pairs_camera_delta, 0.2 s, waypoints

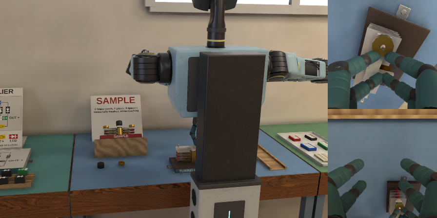R 352 65 1709, -10 96 25, 20 27 -94, 50, tips 18 -33 131, 19 33 131, -19 33 131, -19 -33 131. L 157 151 1625, -10 97 21, 50 23 -84, 4, tips 17 10 128, 19 -10 129, -19 -5 127, -19 5 126. Base. Camera 666, 2 -96 -26

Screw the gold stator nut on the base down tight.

R: position x=+2 y=+1 z=+1 rotation rx=+0.0 ry=+0.0 rz=+0.1 grip=+1 index index_x=+0 index_y=+0 index_z=+0 middle middle_x=+0 middle_y=+0 middle_z=+0 ring ring_x=+0 ring_y=+0 ring_z=+0 | L: position x=+9 y=-3 z=+6 rotation rx=+0.6 ry=+0.5 rz=-0.5 grip=-4 thumb thumb_x=+1 thumb_y=-16 thumb_z=-8 index index_x=+0 index_y=+29 index_z=-19 middle middle_x=+0 middle_y=+21 middle_z=-14 ring ring_x=+0 ring_y=-21 ring_z=-14 | base forward=+0 left=+0 turn_left=+0.0
